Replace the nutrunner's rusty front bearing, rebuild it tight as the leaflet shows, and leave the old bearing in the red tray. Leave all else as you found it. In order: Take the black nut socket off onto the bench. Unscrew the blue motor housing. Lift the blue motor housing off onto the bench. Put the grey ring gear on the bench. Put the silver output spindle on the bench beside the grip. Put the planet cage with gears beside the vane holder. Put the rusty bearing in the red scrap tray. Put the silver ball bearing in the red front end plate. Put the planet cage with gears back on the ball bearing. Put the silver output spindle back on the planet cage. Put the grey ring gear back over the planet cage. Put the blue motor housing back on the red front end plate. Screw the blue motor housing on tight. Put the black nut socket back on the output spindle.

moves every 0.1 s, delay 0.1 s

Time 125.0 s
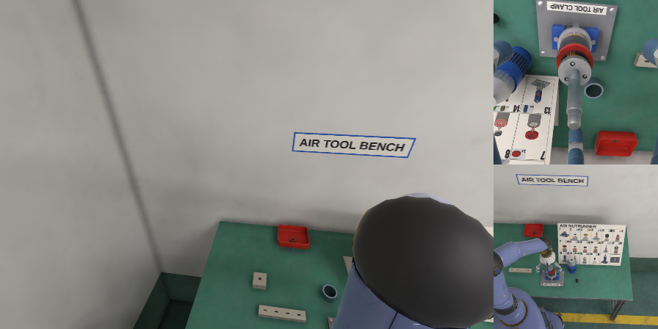C530 R581647327501600500416501554126t500430647i562536647m437536647e535538278

R496455511500501500500t500505500i490495500m509495500
R494463524499501500500t500505500i489494500m510494500
R491477539499501501500t500507500i489494500m511494500
R488493548500501501500t500507500i490494500m510494500
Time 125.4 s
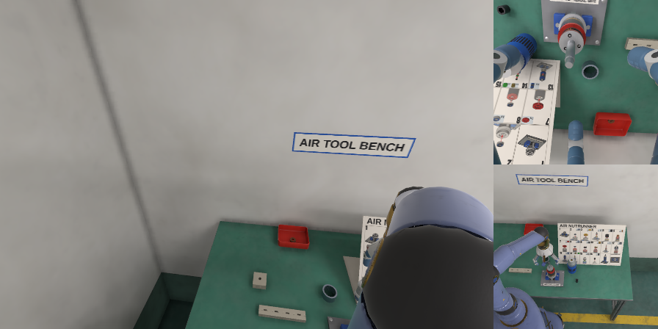C530 R579630331501600500417501555105t500437647i551530647m448530647e533538271

R486510549500501500500t500508500i489494500m510494500
R487523541500501500500t500508500i491495500m510494500
R490535532t500508500i496497500m504497500
R494543522501502500500t500508500i497498500m504498500
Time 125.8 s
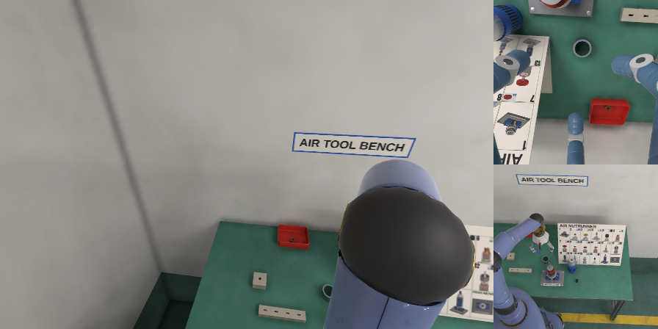C530 R574632350501600498418502557080t500446647i538522647m460523647e533540286

R496549514t500510500m502499500
R497552510t500502500i495497499m505497499
R498553507501501500500t500501500i499500500m501499500
R499553506t500501500i499500500m501500500
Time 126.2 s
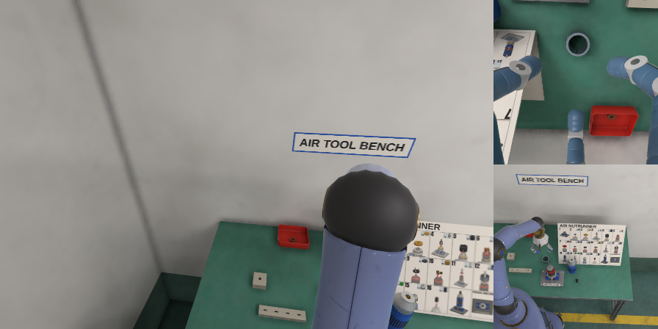C530 R572651357500600498418501558068t500456647i535520646m464520647e535544300

R498552504501501500500t500507499i495497499m505497499
R499546502501502500500t500501500i501500500m499501500
R501538500t500502500
R502527499
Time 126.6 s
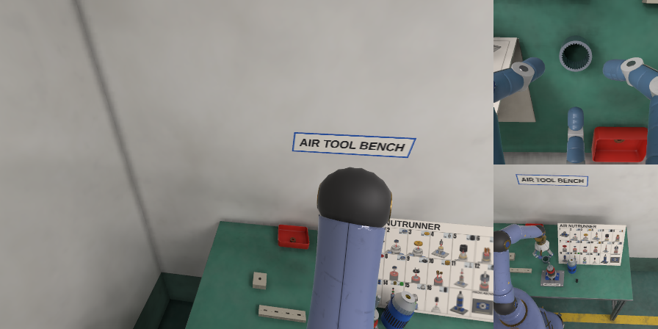C530 R571672359500600498420501560061t500459646i532519646m468519646e538551313

R501513499t500501500
hold
hold
hold
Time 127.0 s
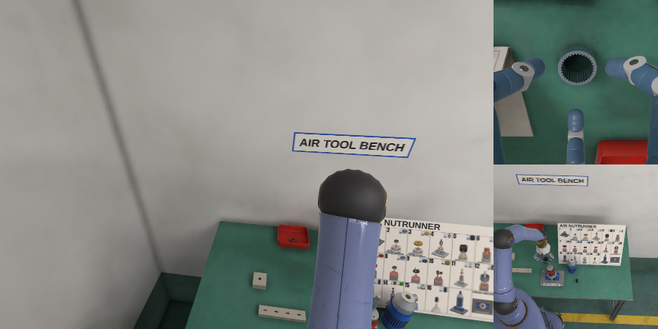C530 R572679359500600499420501560065t500459646i535520646m465521646e540554317

R500513503
R500526504
R500528502
R501521499
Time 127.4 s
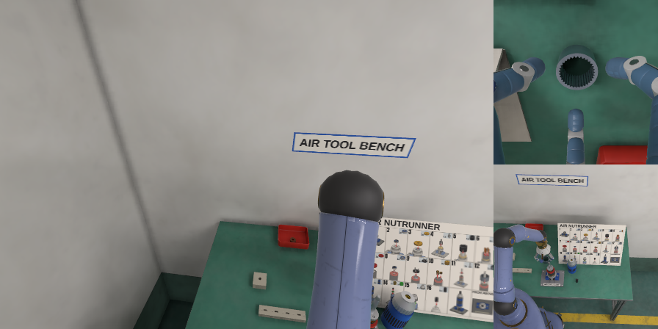C530 R572684360500600499420501560065t500459646i535520646m464521646e541557320

R500513499
R500508500
R501504500
hold
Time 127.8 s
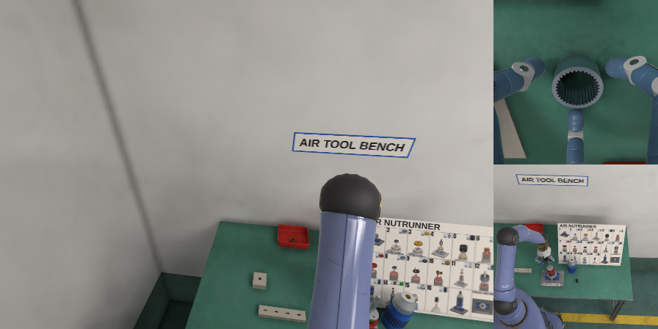C530 R572691360500600499420501560065t500459646i535520646m464521646e543561324

hold
hold
R499499500
R498500499
R498500499
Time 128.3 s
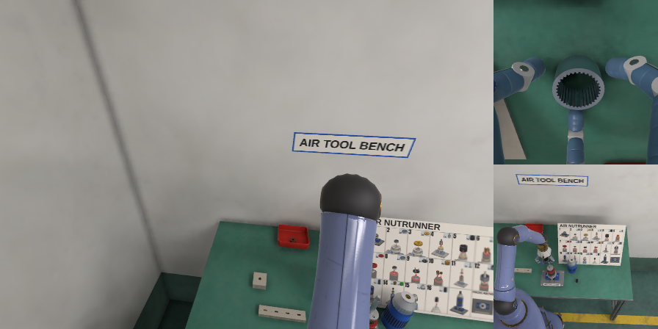C530 R572691360500600499420501560065t500459646i535520646m464521646e543561324

hold
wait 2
Rt500505500i496498500m505497500
R500500499t500511500i491495500m509494500
Rt500512500i490494500m510494500
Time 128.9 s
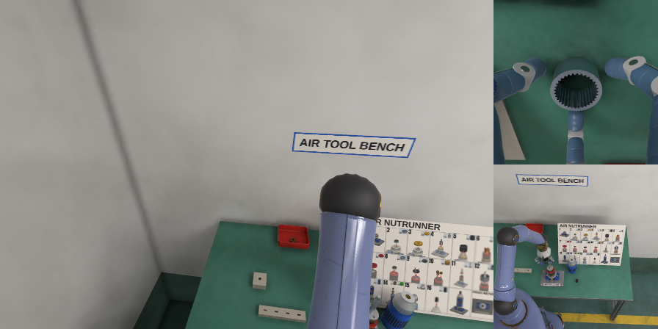C530 R571691359500600499420501560061t500462646i533519646m466519646e543561324

Rt500511500i490494500m510494500
Rt500503499i497498499m504498499
Rt500506497i491495496m510494496
Rt500513495i484491493m517490492
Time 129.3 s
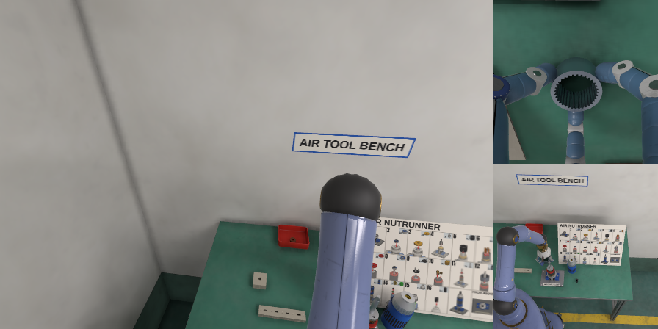C530 R571691359500600499420501560044t500471647i526515647m473515647e543561324

R500498500t500516494i481490491m520489491
R500491501
R501481501
R500468502i482490492
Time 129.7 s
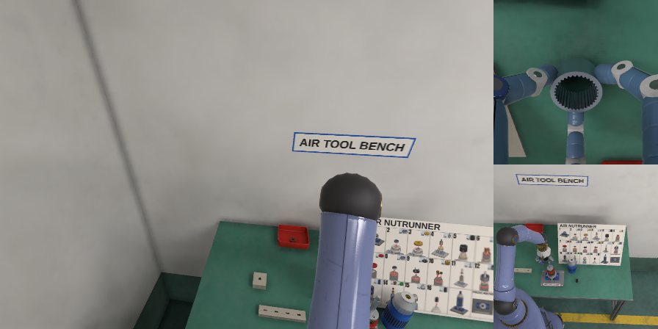C530 R571689359500600499420501560041t500472646i525514645m474515646e543560323

R499456502m519488491e484480478
R499449500
R501447498
R503447495
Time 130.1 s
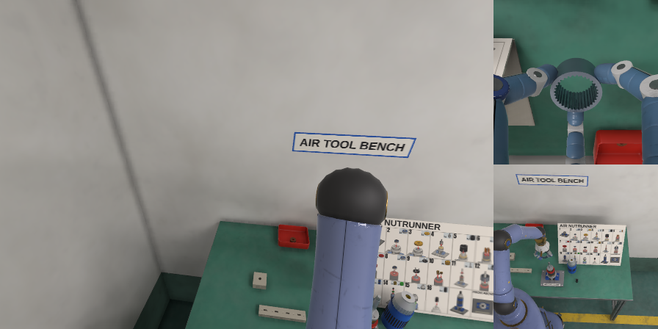C530 R571670360500600500420500560041t500472646i525514645m474515646e538552314

R503447494
R503445494
R503445494
R504447490
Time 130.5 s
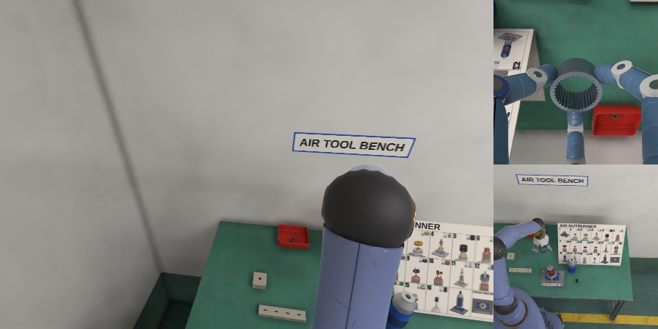C530 R572648357500600500420500560041t500472646i525514645m474515646e535544300

R505449485
R508454477
R510461468
R512476458
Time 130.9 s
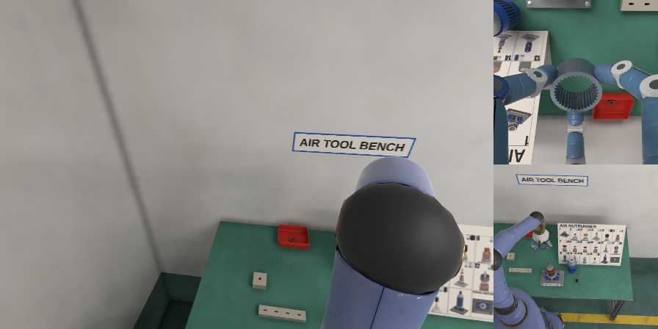C530 R575628350501600500420501560041t500472646i525514645m474515646e533540286

R513494453i482491492
R512514456
R511529462
R507540478
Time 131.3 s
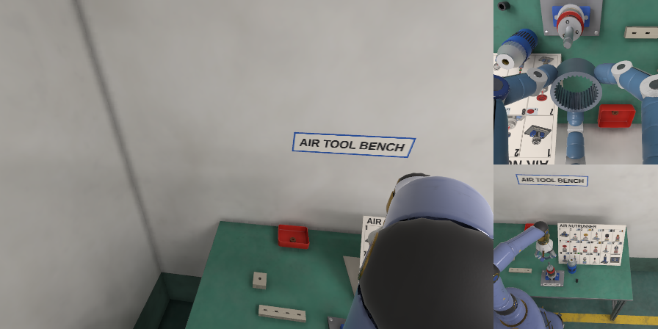C530 R580628332500600500420500560041t500472646i525514645m474515646e533538272

R503543492
R500536499
R499526499
R499513498
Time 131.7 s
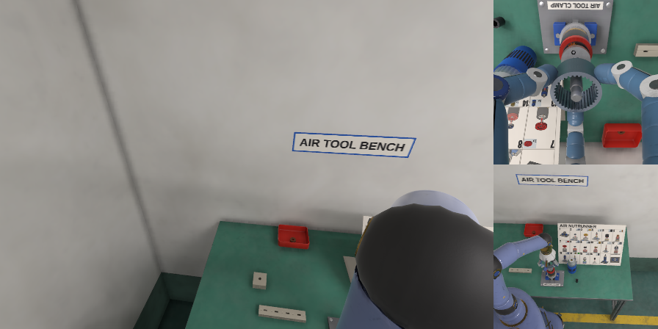C530 R581644328500600499420501560041t500472646i525514645m474515646e534538277

hold
hold
hold
hold
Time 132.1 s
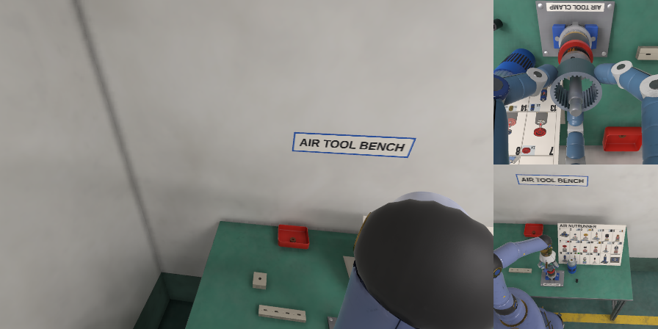C530 R581646327500600499420501560041t500472646i525514645m474515646e535538279

hold
R500502499
R500504499i482492493
R500505498
R500505498
R500505498
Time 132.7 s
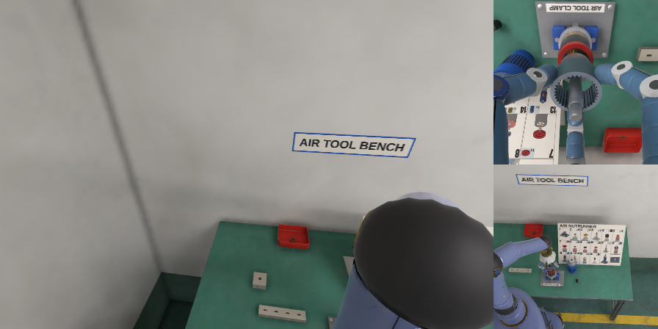C530 R581648327500600499420501560041t500472646i525514645m474514646e535539279

R500505500
R500506500
R500506500
R499505500
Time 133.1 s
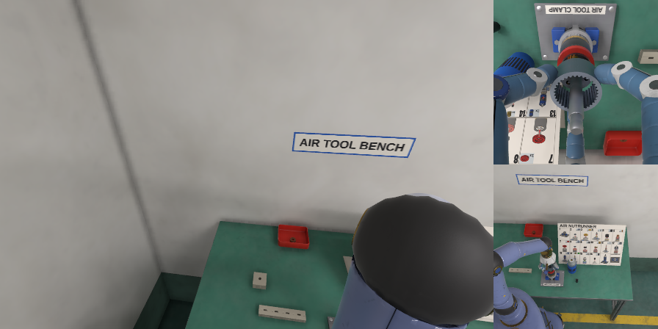C530 R581650327500600499420501560041t500472646i525514645m474514646e535539281

R499505500
R500506500
R500506500
R500505500
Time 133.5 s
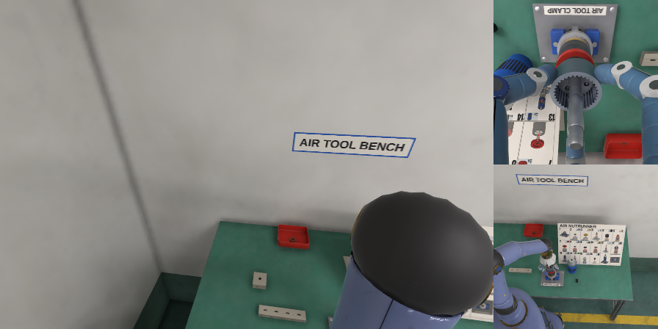C530 R581653327500600499420501560041t500472646i525514645m474514646e536539283

R500505499
R500506500
R500506500
R500505500
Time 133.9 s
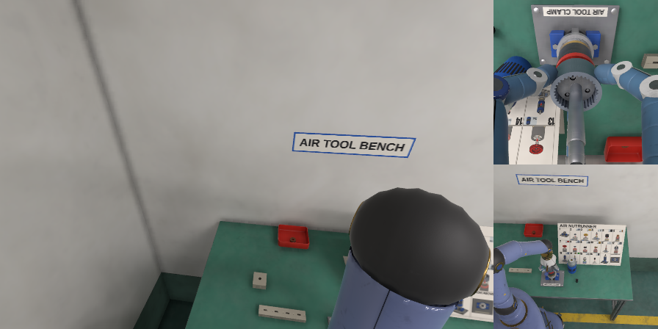C530 R581656326500600499420501560041t500472646i525514645m474514646e536540285

R500503500
R500502501
hold
hold
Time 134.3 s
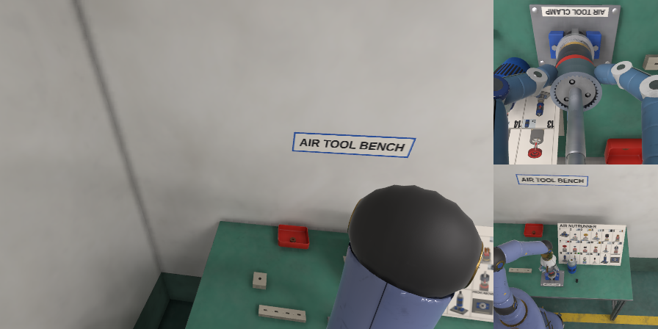C530 R581657327500600499420501560041t500472646i525514645m474514646e537540286

hold
Rt500507498i491496497m511494496
R500500500500499500500t500499500i499500500m501500500
Ri501500500m499500500
R500497500t500499500i501501500m499501500
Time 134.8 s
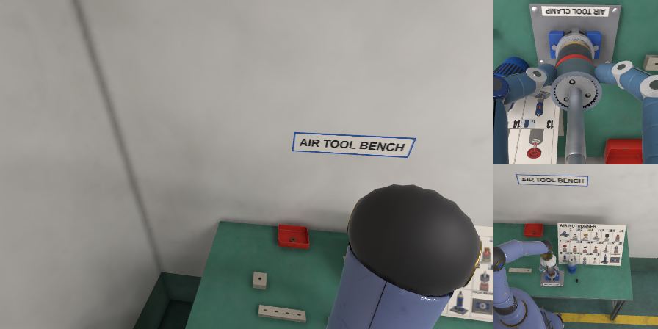C530 R581658327500600499420501559044t500471646i526515646m473515646e537540286

R500488501500499500500t500498500i501501500m499501500
R500476502500497500500t500498500i502501500m498501500
R500463501500492500500t500490500i508505500m493504500
R502453501500487500500t500488500i511506500m491506500
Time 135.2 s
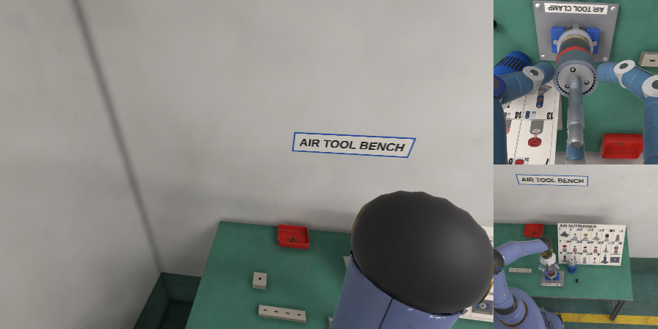C530 R581651327500600499418501557048t500468646i527516646m471516646e536539283

R507448502500484500500t500490500m492505500
R514450504500483500500t500495500i505503500
R528461509499483500500
R542477514499484500500
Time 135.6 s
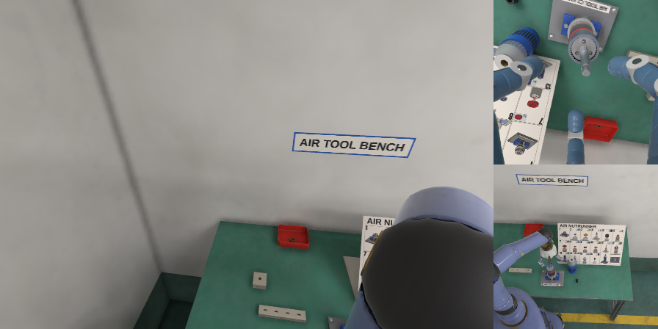C530 R585630328501600500407501537070t500457646i537521646m463521646e533538272

R550492518499484501500
R553503518500483500500
R547520516500483500500
R538535514500483499500
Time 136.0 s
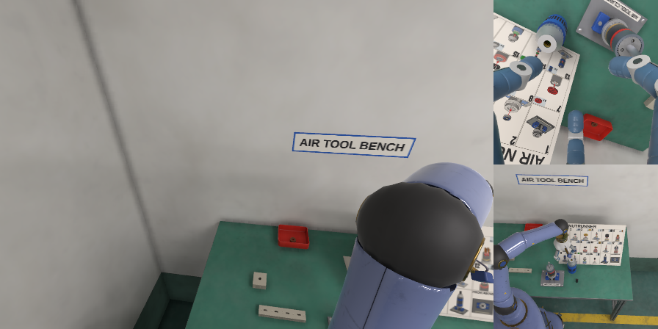C530 R605628335500600499401500514071t500457646i537522646m462522646e540541289

R526546509501483499500
R514548504501484499500
R506543501501484499500
R502534500501485499500
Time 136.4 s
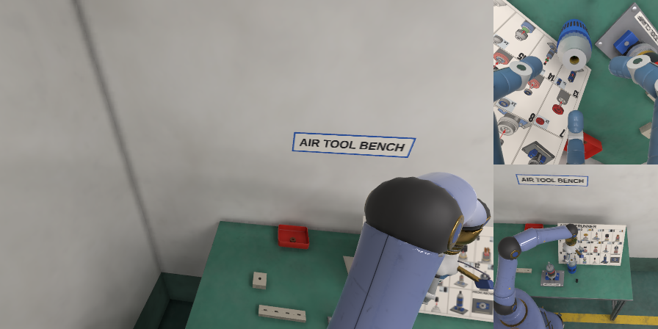C530 R615646338500600499400500491071t500457646i537522646m462522646e550548302

R501520499501490499500
hold
hold
R499500500500500500500
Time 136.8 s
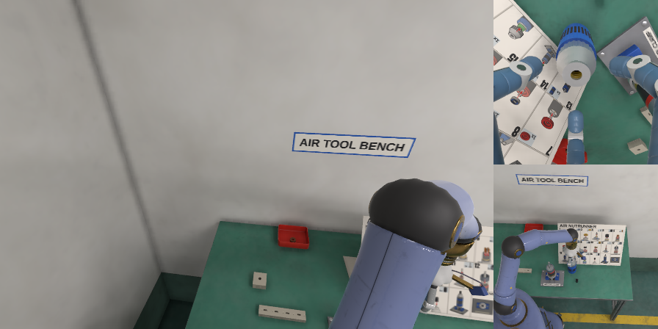C530 R615653338501600500402501479071t500457646i537522646m462522646e553550304

R499502500
R499514500
R498528501
R499537501e517510507
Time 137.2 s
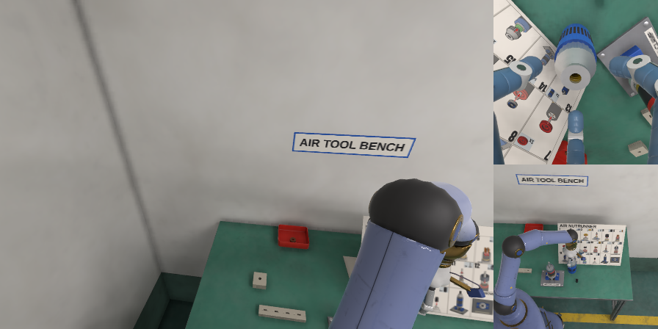C530 R615656338501600500402501479071t500457646i537522646m462522646e554550305

R501538501e522511503
R502531500e520509500
R500522501e514507499
R498513501e509503498
